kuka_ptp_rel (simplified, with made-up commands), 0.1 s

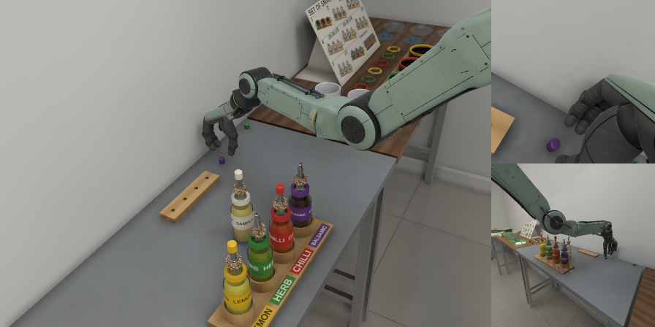R joints 8 35 56 7 -54 -12, 799 -65 52, 0 0 -100, 100 2 0, 41, tips 19 26 149, 31 86 150, 8 86 150, -13 48 80. Torso joints 763. Base. Camera -27 702 810, 56 -58 -59, -75 -66 -6

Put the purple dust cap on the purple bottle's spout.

PTP_REL {A1 -0.16, A2 0.00, A3 -0.70, A4 -0.05, A5 0.72, A6 0.09}
GRIP(32.2)
SET_thumb({thumb_x 0.0, thumb_y 3.0, thumb_z 0.0})
SET_index({index_x 0.0, index_y -3.0, index_z 0.0})
SET_middle({middle_x 0.0, middle_y -3.0, middle_z 0.0})
